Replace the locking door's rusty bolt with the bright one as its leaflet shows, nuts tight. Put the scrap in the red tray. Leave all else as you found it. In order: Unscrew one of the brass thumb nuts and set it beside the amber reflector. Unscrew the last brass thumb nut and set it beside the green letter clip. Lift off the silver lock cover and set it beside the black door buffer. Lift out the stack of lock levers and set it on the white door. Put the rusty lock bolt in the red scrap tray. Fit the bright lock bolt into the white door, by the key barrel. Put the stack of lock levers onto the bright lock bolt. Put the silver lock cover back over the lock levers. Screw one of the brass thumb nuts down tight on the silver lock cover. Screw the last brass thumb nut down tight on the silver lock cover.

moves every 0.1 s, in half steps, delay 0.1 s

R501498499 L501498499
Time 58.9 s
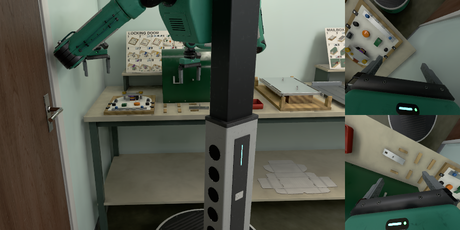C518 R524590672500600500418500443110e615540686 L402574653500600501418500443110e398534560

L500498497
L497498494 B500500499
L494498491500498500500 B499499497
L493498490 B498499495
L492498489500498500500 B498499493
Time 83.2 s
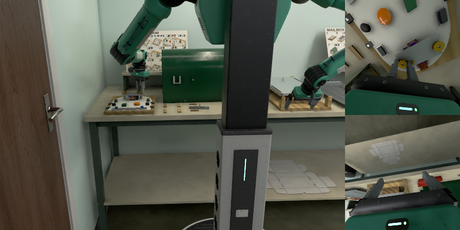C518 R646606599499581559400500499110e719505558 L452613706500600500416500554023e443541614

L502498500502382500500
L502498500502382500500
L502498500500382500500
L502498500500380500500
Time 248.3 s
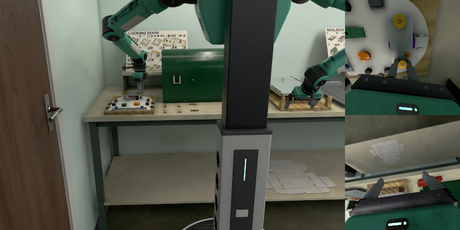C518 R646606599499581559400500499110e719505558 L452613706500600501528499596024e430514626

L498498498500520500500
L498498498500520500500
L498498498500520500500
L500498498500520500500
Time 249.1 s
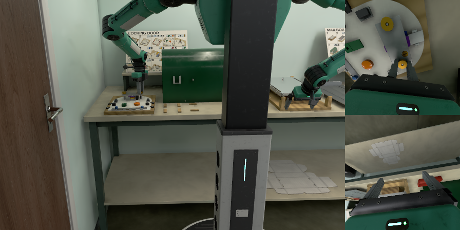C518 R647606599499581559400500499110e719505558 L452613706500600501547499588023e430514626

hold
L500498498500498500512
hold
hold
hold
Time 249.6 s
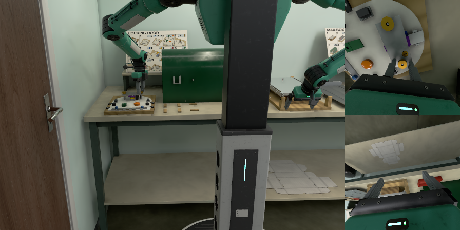C518 R647606599499581559400500499110e719505558 L452613706500600500546499589035e430514626

L498496498
L498486498
L499470496500500500513
L501442486500508500500
L502418470500516500518
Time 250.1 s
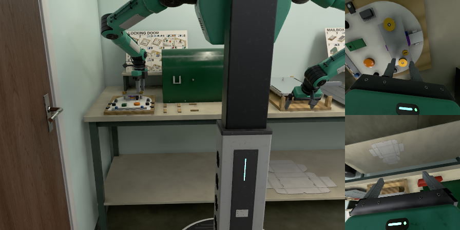C518 R647606599499581559400500499110e719505558 L452610705500600500547500588048e429512625

L501414443500520500500
L501426423500520500504
L502446425498516500500e454458452
L503464444498512500500e472472468
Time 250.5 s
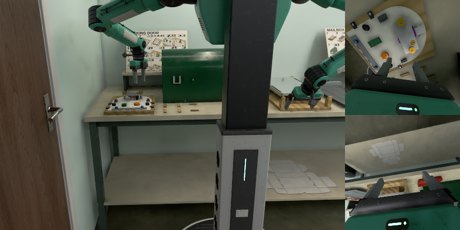C518 R646606598499581559400500499110e719505558 L452592692500600501559499581060e416501613

L502482470
hold
L500500498
hold
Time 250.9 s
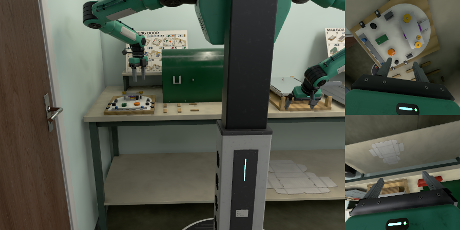C518 R647606599499581559400500499110e719505558 L453590688500600500561500579060e414499611

hold
hold
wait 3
L500498498500502500500
hold
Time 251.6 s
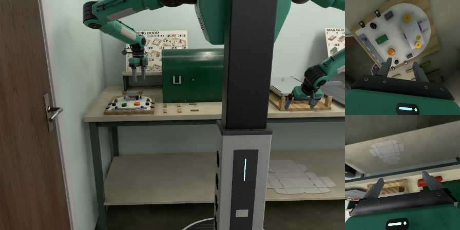C518 R646606599499581559400500499110e719505558 L453590688500600500561500579060e414499611

hold
hold
hold
hold
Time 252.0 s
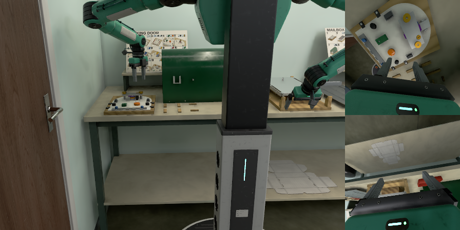C518 R646606599499581559400500499110e719505558 L453590688500600500562500578060e414499611

hold
hold
hold
hold
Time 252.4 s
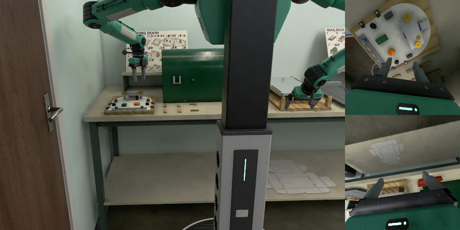C518 R646606599499581559400500499110e719505558 L453590688500600500562500578060e414499611

done
